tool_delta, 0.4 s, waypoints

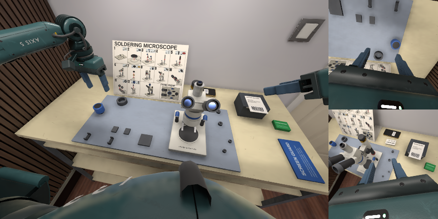R 289 191 259, -25 71 66, 93 0 36, 48. L -275 307 429, 0 100 0, -96 0 29, 72. Base. Head 10 46. Camera 1347, 0 72 70, 100 0 0

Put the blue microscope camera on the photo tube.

R500500500 L496563575500499487500 B500500500 E499500
